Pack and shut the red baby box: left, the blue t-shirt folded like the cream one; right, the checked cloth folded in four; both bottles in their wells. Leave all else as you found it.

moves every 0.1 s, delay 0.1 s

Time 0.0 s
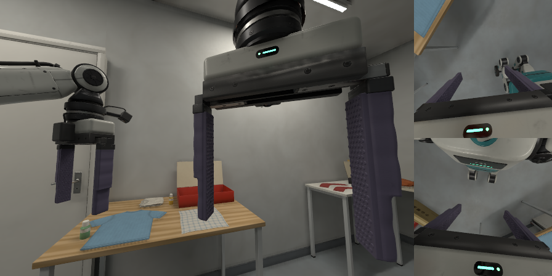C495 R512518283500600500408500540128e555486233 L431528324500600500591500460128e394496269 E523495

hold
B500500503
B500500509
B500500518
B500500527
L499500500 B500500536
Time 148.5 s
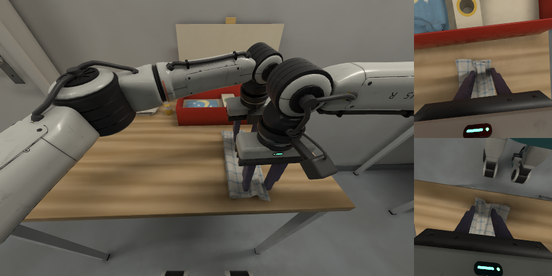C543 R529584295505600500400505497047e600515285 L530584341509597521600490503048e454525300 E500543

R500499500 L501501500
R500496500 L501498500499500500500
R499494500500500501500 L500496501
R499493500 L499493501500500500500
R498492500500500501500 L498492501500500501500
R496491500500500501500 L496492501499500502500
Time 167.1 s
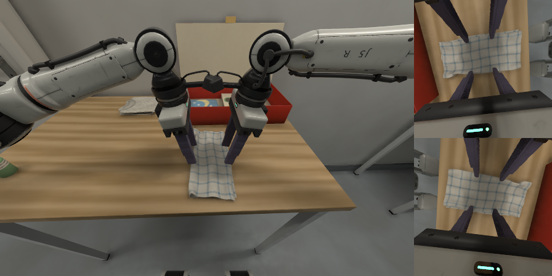C543 R511578319482598500497500600057e591508288 L486577319516599501503500400058e406531297 E500543

R495505501500500501500 L505505501
R495507501500500502500 L505506501499500498500
R496508500 L505508501499500497500
R497508500500500501500e499500501 L503509501
R498507500 L502508500501500499500
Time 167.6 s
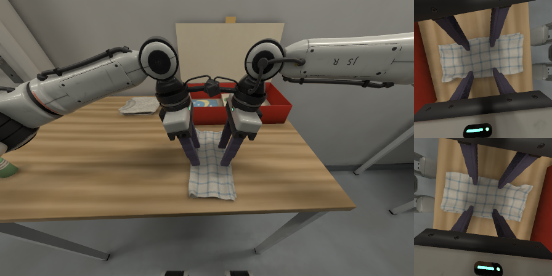C543 R508581319480598499497501600057e590509289 L489581319520598500503499400058e406534297 E500543

R499506500 L501508500501500499497
R499507500 L501507500
L500504500
hold
hold
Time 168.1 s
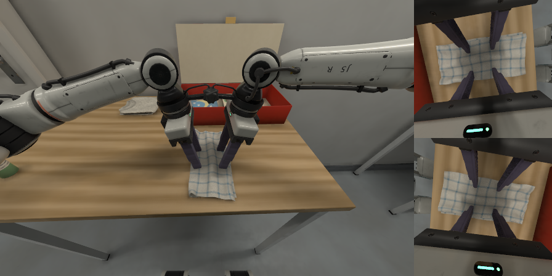C543 R508584319479598499497500600057e590510290 L489584320521598501503500400055e405535296 E500543

R500503500500500500494 L500502500499500500497
L500502500499500500497
L500502500500500501497
hold
L500502500500500500500
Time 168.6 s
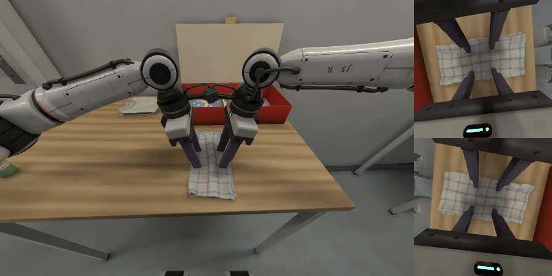C543 R508584319479598499497500600052e590510290 L489584319521598500503500400052e406535297 E500543

L500502501500500500496
hold
L500502500500500500503
R500503500499500500493 L500502500500500500497
hold
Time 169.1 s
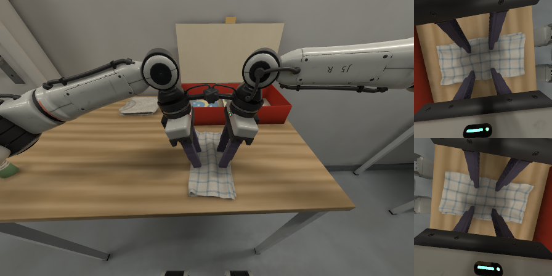C543 R508584319479598499497500600052e590510290 L489584319521598501503500400048e406535297 E500543

hold
R501503499500500500500
R501503499
hold
hold
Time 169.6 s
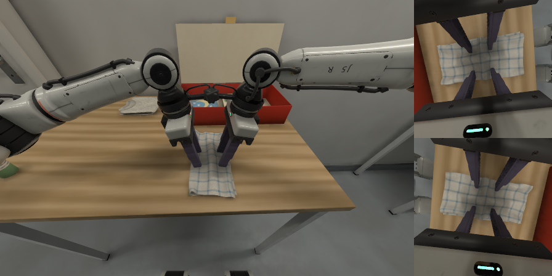C543 R508584319479598499497500600045e590510290 L489584319521598501503500400046e406535297 E500543

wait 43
R501503499500500500494 L500502501500500500493
hold
hold
L500502500500500500504
hold
hold
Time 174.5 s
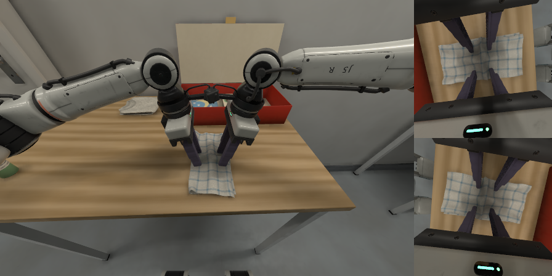C543 R508584319479598499497500600039e591510289 L490584319521598501503500400039e406535297 E500543

hold
L500502500500500500497
hold
hold
L499502500499500500496
hold
L500502501500500500503
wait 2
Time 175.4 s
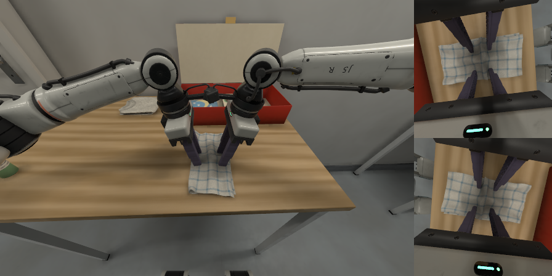C543 R508584319479598500497500600039e591510289 L490584320521598500503500400035e406536297 E500543

hold
hold
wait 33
R500503500499500500493 L500502500500500501494
hold
hold
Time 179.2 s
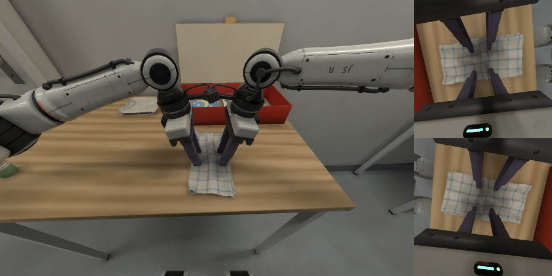C543 R508584319479598499497500600039e591510290 L490584320521598501503500400038e406535297 E500543

R501503500500500499504
R501503500500500499504
hold
hold
hold
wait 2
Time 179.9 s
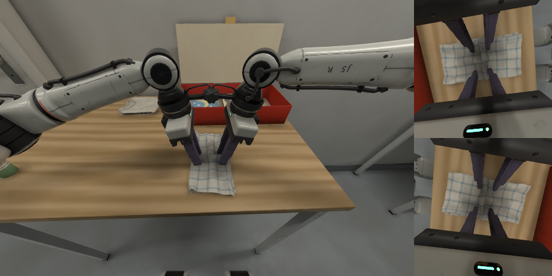C543 R508584319479598499497500600032e590510290 L490584319521598501503500400032e406535297 E500543

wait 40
R501503500500500500494 L499502500500500500493
hold
hold
L500502500499500500504
L500502500499500500504
R500503500499500500497 L500502501500500500500
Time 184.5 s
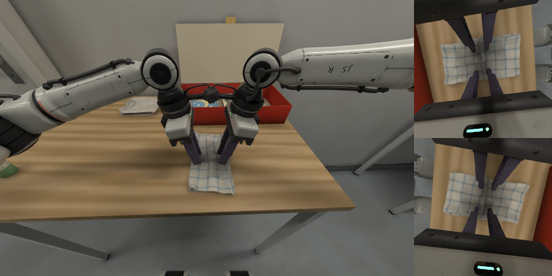C543 R508584319479598499497500600026e591510290 L489584319521598500503500400026e406535297 E500543

hold
hold
hold
hold
R501503500500500500496 L500502500500500500494
hold
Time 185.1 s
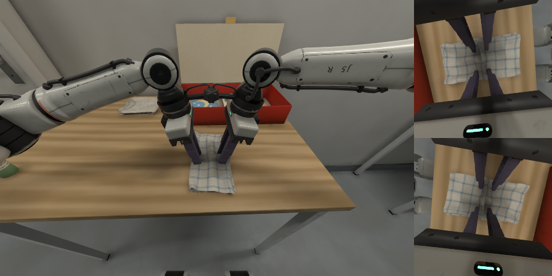C543 R508584319479598499497500600020e591510290 L489584320521598501503500400020e406536297 E500543

R501503500500500500497
R501503500500500499493 L500502500500500500493
hold
R500503500500500500500
R500503500500500500495 L500502500499500501495
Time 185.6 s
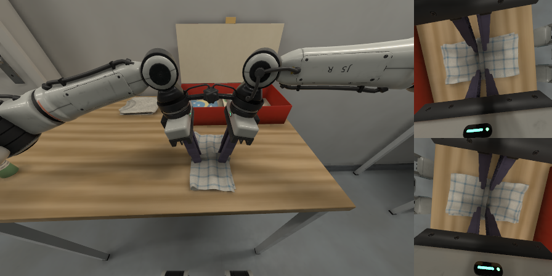C543 R508584319479598499497500600013e590510290 L490584319521598501503500400013e406536297 E500543

hold
R501503501500500500497 L499503501500500500500
hold
R501503501500500500504
R501503500499500500495 L500502501500500500495
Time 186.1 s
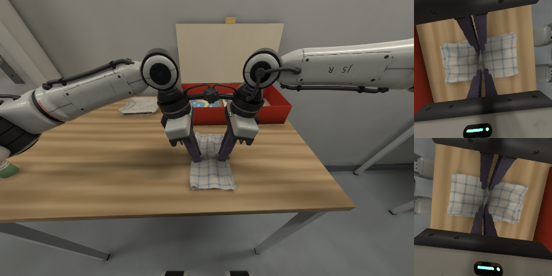C543 R508584319479598499497500600003e591510290 L489584319521598501502500400009e406536297 E500543

L500502501500500500495
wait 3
L499503500500500501490
hold
hold
L499503501499500500500
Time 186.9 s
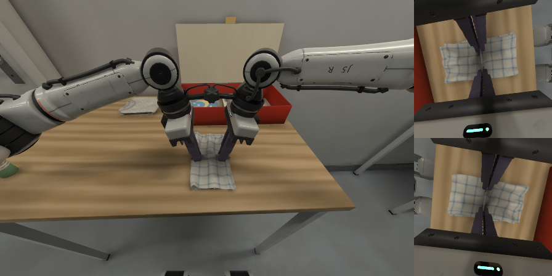C543 R508584319479598499497501600003e591510290 L490584319521598501502500400003e406535297 E500543

hold
hold
hold
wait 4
R501496501501500499500 L499497500
R501489501 L499490500501499501500
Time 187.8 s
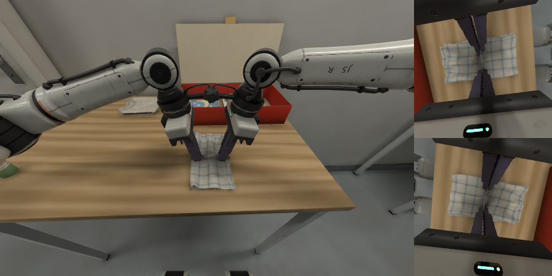C543 R508584319479598499497500600003e591510289 L489584319521598500502500400003e406535297 E500543

R500482500501500500500 L500482500502499500500
R500478499502501500500 L500477500502500500500
R501475500502501500500 L499474500502500500500e500483499
R500473500503501500500 L500473501503499500500
R500471501503501500500 L500472501503499501500
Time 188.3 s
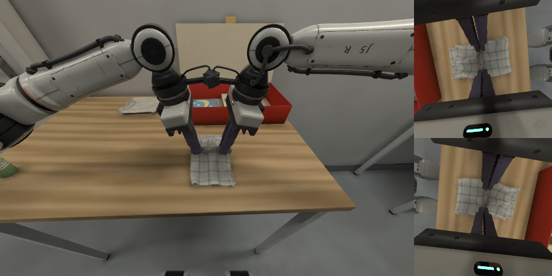C543 R508572319479598503498497600003e591504287 L489572319521598504503504400003e406528296 E500543

R500471502503500500500 L500472501503499501500
R500472502503500500500e499485492 L500472501504499500500
R500474502503501500500 L499473502504499500500
R500476503504501500500 L500475503503500500500
R500479504503501500500 L500479503502500500500
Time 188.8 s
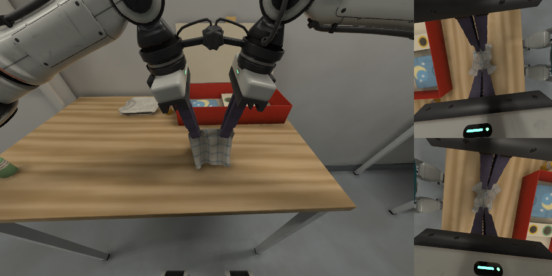C543 R508557320479597509499490600003e591497283 L489556320521597511505510401003e409519296 E500543

R500482503502501500500 L500483502502499500500
R500486502502500500500 L499486501502499500500
R500492501 L500493501
hold
hold
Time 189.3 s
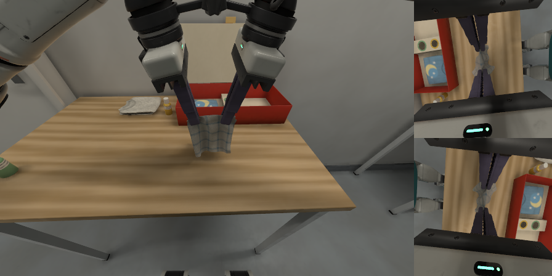C543 R508549321479597513500487599003e590495282 L489549321521597514506513401003e410516295 E500543

L500500500
hold
hold
hold
hold
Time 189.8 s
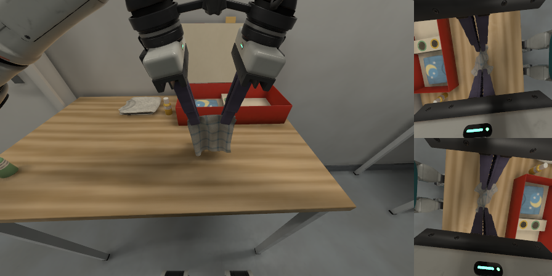C543 R508549321479597513500487599003e590495282 L489549321521597514506513401003e410516295 E500543

hold
hold
hold
hold
hold
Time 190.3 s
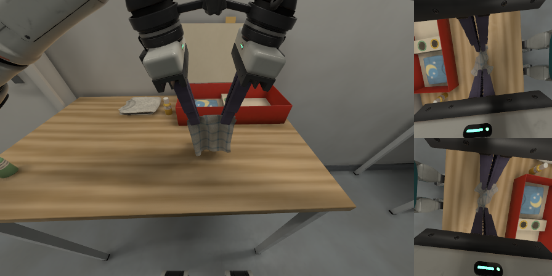C543 R508549321479597513500487599003e590495282 L489549321521597514506513401003e410516295 E500543

hold
hold
hold
hold
hold
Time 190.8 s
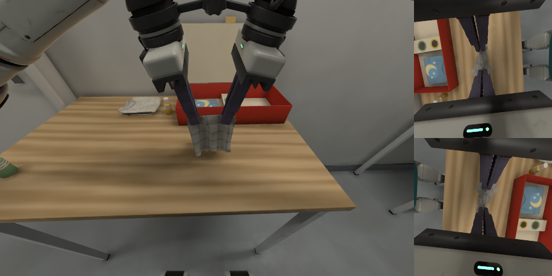C543 R508549321479597513500487599003e590495282 L489549321521597514506513401003e410516295 E500543

hold
hold
hold
hold
hold
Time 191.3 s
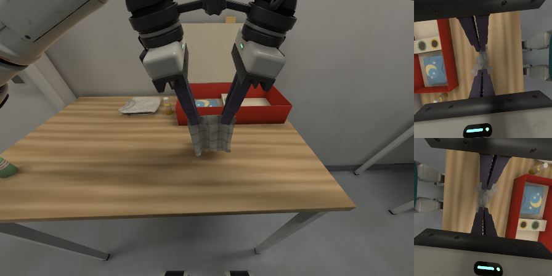C543 R508549321479597513500487599003e590495282 L489549321521597514506513401003e410516295 E500543

B502500497
B511500485
B523499467
R502501502 L501501502500500501500 B532499451
B537498445
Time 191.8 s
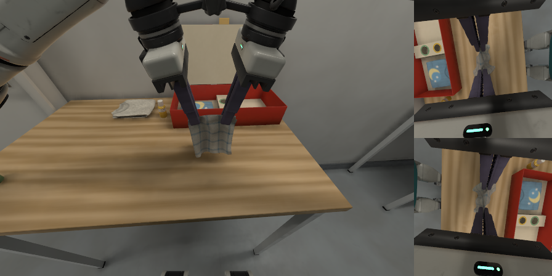C543 R508549321479597513500487599003e592495282 L489549321521597514506513401003e412516299 E500543

R501500500 B535498448
R500500500500501500500 L500500500 B527499459
B515500477
hold
R499499499 L498499499
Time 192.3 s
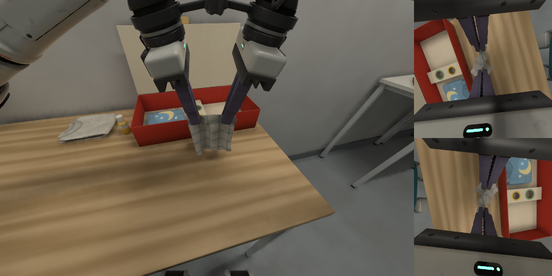C543 R508549321478597513500487599003e590495281 L490549321520597514506513401003e410516295 E500543

hold
hold
hold
hold
hold
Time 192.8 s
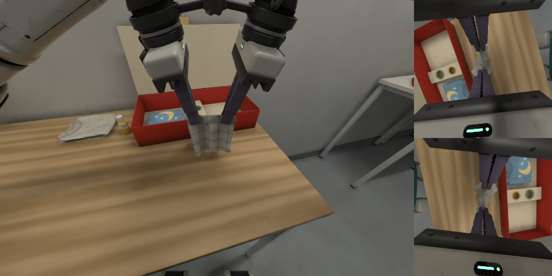C543 R508549321479597513500487599003e590495282 L489549321520597514506513401003e410516295 E500543

hold
R500500500
hold
hold
hold
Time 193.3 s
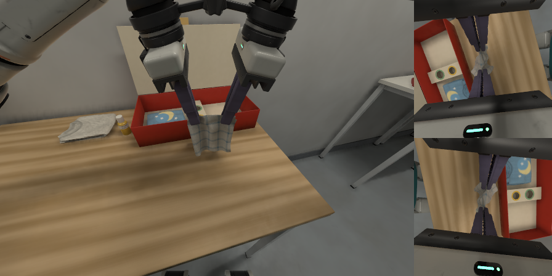C543 R508549321479597513500487599003e590495282 L489549321520597514506513401003e410516295 E500543

hold
hold
hold
hold
hold
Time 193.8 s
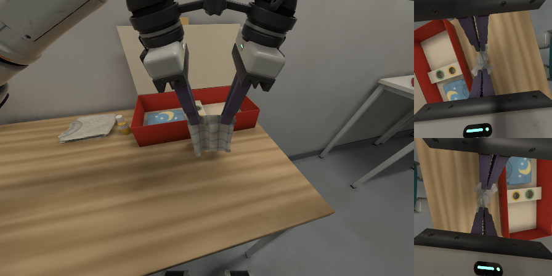C543 R508549321479597513500487599003e590495282 L489549321520597514506513401003e410516295 E500543

hold
hold
hold
hold
hold
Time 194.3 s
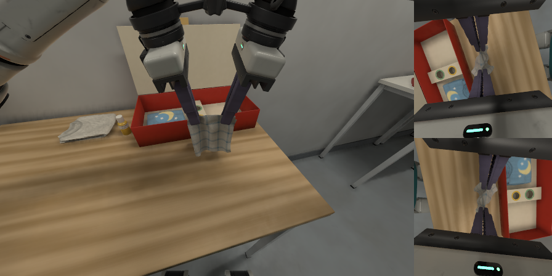C543 R508549321479597513500487599003e590495282 L489549321520597514506513401003e410516295 E500543

hold
hold
R505500501 L505500501500499500500
R511500503501499500500 L510500503501498500500
R514500505501498500500 L513500504501498500500
R514500506501498500500 L514500505501498500500
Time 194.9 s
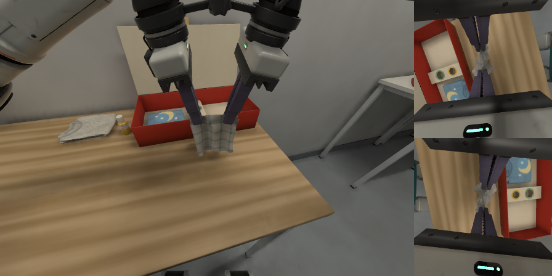C543 R511549322479597513499486599003e593496281 L492549322520597515508514401003e413515296 E500543

R515500507501498500500 L514500506502497500500
R516501508501497500500 L515501506502497500500
R516501509502497500500 L516501507502497500500
R516501511502497499500 L516501509502497500500
R516501512502497499500 L516501509502496500500
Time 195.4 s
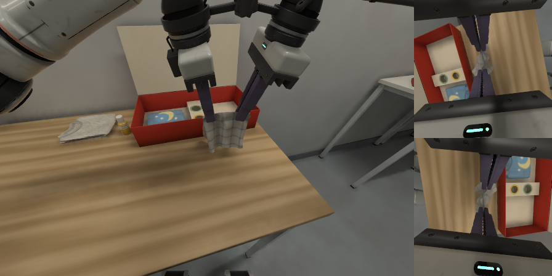C543 R519550327478596515494484598003e598500279 L501550325519596519513516402003e421514298 E500543

R515502513502497500500 L515502510502496500500
R515502514502497500500 L515502511502496500500
R514502516502497500500 L514502513502496500500
R513502519502496500500 L513503517502496501500
R512503522503496500500 L512504520503495501500
